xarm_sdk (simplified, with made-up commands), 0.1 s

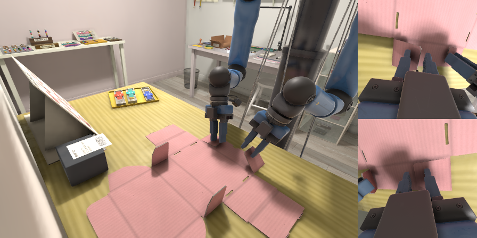R 446 -39 30, 28 31 -91, -6 -94 -34, 30. L 455 88 60, 24 -30 -92, -5 -95 30, 30. Base. Camera 972 285 467, -60 -61 -51, -72 70 2
right.set_servo_cartesian([446.3, -39.2, 29.8, -159.6, -14.4, -9.0])
right.set_gripper_position(273)
left.set_servo_cartesian([454.8, 88.5, 59.8, 162.3, -14.2, 1.4])
left.set_gripper_position(267)
base.move(0.0, 0.0, 0.0)

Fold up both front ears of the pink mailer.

right.set_servo_cartesian([446.2, -37.4, 22.7, -159.1, -14.0, -9.0])
left.set_servo_cartesian([454.5, 76.2, 39.4, 159.7, -14.0, 2.0])
base.move(0.1, 0.0, 0.0)
